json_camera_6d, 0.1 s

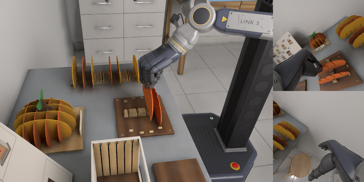R -66 -389 1000, -2 80 60, -100 3 -8, 96, tips 15 -12 123, 21 106 124, 4 106 125, -13 107 122, -28 104 102. L 36 -18 711, -10 80 59, 96 -8 27, 0, tips 15 -39 125, 17 -51 125, 6 -45 65, -10 -42 58, -22 -41 52. Base. Camera 539, 3 -80 -60
{"right": {"position": [-0.066, -0.389, 1.000], "rotation": [0.085, 0.598, -0.797, -0.996, 0.032, -0.082], "gripper": 0.096, "thumb": [0.015, -0.012, 0.123], "index": [0.021, 0.106, 0.124], "middle": [0.004, 0.106, 0.125], "ring": [-0.013, 0.107, 0.122], "little": [-0.028, 0.104, 0.102]}, "left": {"position": [0.036, -0.018, 0.711], "rotation": [-0.268, -0.591, 0.761, 0.959, -0.084, 0.272], "gripper": 0.000, "thumb": [0.015, -0.039, 0.125], "index": [0.017, -0.051, 0.125], "middle": [0.006, -0.045, 0.065], "ring": [-0.010, -0.042, 0.058], "little": [-0.022, -0.041, 0.052]}, "base": [0.000, 0.000, 0.000]}

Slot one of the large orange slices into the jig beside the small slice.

{"right": {"position": [-0.066, -0.389, 1.000], "rotation": [0.085, 0.598, -0.797, -0.996, 0.032, -0.082], "gripper": 0.096, "thumb": [0.015, -0.012, 0.123], "index": [0.021, 0.106, 0.124], "middle": [0.004, 0.106, 0.125], "ring": [-0.013, 0.107, 0.122], "little": [-0.028, 0.104, 0.102]}, "left": {"position": [0.035, -0.005, 0.720], "rotation": [-0.270, -0.590, 0.761, 0.958, -0.086, 0.273], "gripper": 0.000, "thumb": [0.016, -0.051, 0.122], "index": [0.018, -0.045, 0.123], "middle": [0.006, -0.045, 0.065], "ring": [-0.010, -0.041, 0.058], "little": [-0.021, -0.041, 0.053]}, "base": [0.000, 0.000, 0.000]}
